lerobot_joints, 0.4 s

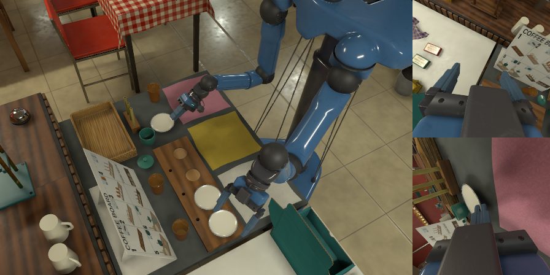R joints 0 -10 120 0 -58 89, 543 -217 825, 79 0 -62, -62 0 -79, 3. L joints 24 51 103 4 -112 -3, 660 453 1157, 64 21 -74, 31 -95 0, 94. Torso joints 588. Base. Camera 949 785 2130, -30 -51 -81, -88 47 3
{"right_j1.pos": 0.4, "right_j2.pos": -9.6, "right_j3.pos": 119.6, "right_j4.pos": 0.5, "right_j5.pos": -58.0, "right_j6.pos": 89.3, "right_grip.pos": 3, "left_j1.pos": 23.6, "left_j2.pos": 51.3, "left_j3.pos": 102.7, "left_j4.pos": 4.1, "left_j5.pos": -112.2, "left_j6.pos": -2.6, "left_grip.pos": 100, "t1.pos": 587.8, "forward.pos": 0.0, "left.pos": 0.0, "turn_left.pos": 0.0}

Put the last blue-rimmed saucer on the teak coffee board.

{"right_j1.pos": 0.3, "right_j2.pos": -8.4, "right_j3.pos": 122.3, "right_j4.pos": 0.7, "right_j5.pos": -62.6, "right_j6.pos": 89.4, "right_grip.pos": 0, "left_j1.pos": 23.6, "left_j2.pos": 51.3, "left_j3.pos": 102.8, "left_j4.pos": 4.1, "left_j5.pos": -112.2, "left_j6.pos": -2.6, "left_grip.pos": 100, "t1.pos": 587.8, "forward.pos": -0.1, "left.pos": 0.0, "turn_left.pos": 0.0}
